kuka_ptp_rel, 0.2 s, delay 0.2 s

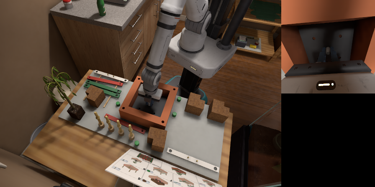R joints -10 37 119 0 24 -14, 510 83 49, 0 0 -100, -41 91 0, 15. Torso joints 489. Camera 857 387 797, -39 -42 -82, -72 70 -1

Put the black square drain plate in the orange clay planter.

PTP_REL {A1 0.00, A2 -0.04, A3 0.05, A4 0.00, A5 -0.03, A6 0.00}
GRIP(30.1)
